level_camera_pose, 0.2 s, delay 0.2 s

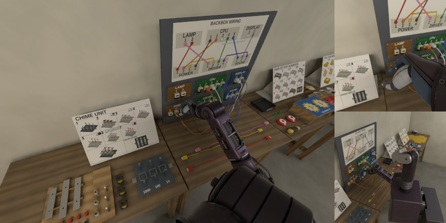R 54 447 476, -68 72 13, 19 0 98, 17, tips 13 19 105, 13 60 105, 5 37 62, -8 34 55, -18 33 50. Base. Head -40 43. Camera 1628, 0 68 73, 100 0 0
R513612369432572513519500598017t500500500i500500500m500500500r500500500l500500500 B500500500 E500500

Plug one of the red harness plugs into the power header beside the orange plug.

R515612369431572513519500598017i500501500
